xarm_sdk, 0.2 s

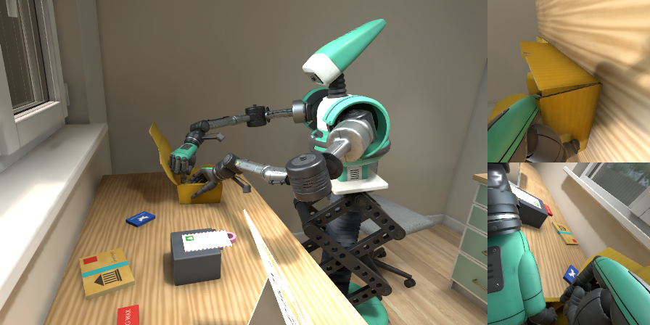R 611 100 94, 8 23 -97, 34 91 24, 0, tips 21 44 80, 18 48 125, 6 44 75, -10 40 66, -23 38 60. L 573 97 36, 74 16 -65, -10 99 12, 5, tips 16 -36 124, 20 -57 125, 5 -55 125, -12 -52 121, -28 -54 110. Base. Camera 413 1108 495, -1 -95 -31, -100 0 5
right.set_servo_cartesian([611.2, 100.4, 94.4, 166.0, -0.1, 159.4])
right.set_gripper_position(0)
right.move_thumb(20.9, 44.2, 80.3)
right.move_index(17.7, 47.6, 124.5)
right.move_middle(5.8, 43.8, 74.7)
right.move_ring(-10.2, 39.9, 66.3)
right.move_little(-22.6, 38.1, 59.8)
left.set_servo_cartesian([573.3, 97.5, 36.0, 169.4, 48.5, 178.0])
left.set_gripper_position(44)
left.move_thumb(15.6, -35.9, 124.0)
left.move_index(20.4, -57.1, 124.9)
left.move_middle(4.7, -54.6, 124.6)
left.move_ring(-12.4, -52.3, 120.9)
left.move_little(-27.6, -54.0, 109.5)
base.move(0.0, 0.0, 0.0)

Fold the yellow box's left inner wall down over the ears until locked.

right.set_servo_cartesian([611.2, 99.5, 86.6, 166.1, -0.3, 159.5])
right.move_thumb(21.6, 44.6, 80.5)
right.move_index(17.3, 48.5, 124.3)
right.move_middle(5.8, 43.8, 74.6)
right.move_ring(-10.4, 39.8, 67.1)
right.move_little(-22.6, 38.8, 59.6)
left.set_servo_cartesian([573.9, 99.3, 33.3, 169.0, 49.5, 177.5])
left.set_gripper_position(0)
left.move_thumb(14.1, -43.3, 121.4)
left.move_index(20.0, -52.5, 122.6)
left.move_middle(4.6, -49.7, 122.0)
left.move_ring(-12.2, -51.1, 120.3)
left.move_little(-27.5, -53.9, 109.5)
base.move(0.0, -0.1, 0.0)
